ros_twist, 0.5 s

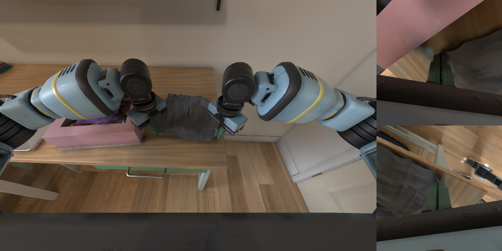R 457 -111 26, -1 1 -100, -81 -59 0, 2. L 476 123 25, -1 -1 -100, 74 -67 0, 2. Base. Head 0 52. Camera 203 0 402, 62 0 -79, 0 -100 0

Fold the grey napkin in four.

right_twist: {linear: {x: 0.015, y: -0.001, z: 0.057}, angular: {x: 0.16, y: 0.09, z: -0.33}}
right_gripper: {position: 0.000}
left_twist: {linear: {x: 0.008, y: -0.002, z: 0.058}, angular: {x: -0.14, y: 0.11, z: 0.35}}
left_gripper: {position: 0.000}
cmd_vel: {linear: {x: 0.000, y: 0.000}, angular: {z: 0.000}}
head: {pan: 0.00, tilt: 0.00}
